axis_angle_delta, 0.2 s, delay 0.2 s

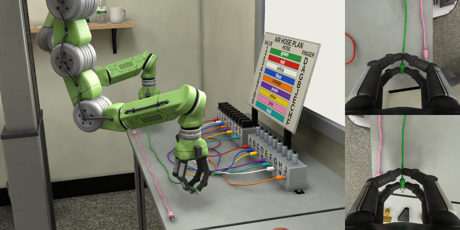R 366 -383 869, 1 -1 -100, 98 20 0, 0, tips 18 -7 144, 18 6 143, -18 11 145, -18 -12 145. L 370 327 870, 0 0 -100, -97 25 0, 0, tips 18 7 144, 18 -6 144, -18 -12 145, -18 11 145. Base. Camera 66 -1530 1429, 20 94 -28, 97 -22 -4

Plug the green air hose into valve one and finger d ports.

right position: 5.0 7.0 3.5; rotation: 0.02 0.03 1.00 24.0; thumb: 0.0 1.6 -0.9; index: 0.0 -2.3 -1.4; middle: 0.0 -2.9 -1.6; ring: 0.0 2.9 -1.6
left position: 5.0 0.5 3.3; rotation: -0.01 0.02 -1.00 23.1; thumb: 0.0 -1.6 -0.9; index: 0.0 2.4 -1.4; middle: 0.0 2.9 -1.6; ring: 0.0 -2.9 -1.6
base: 0.0 0.0 0.0
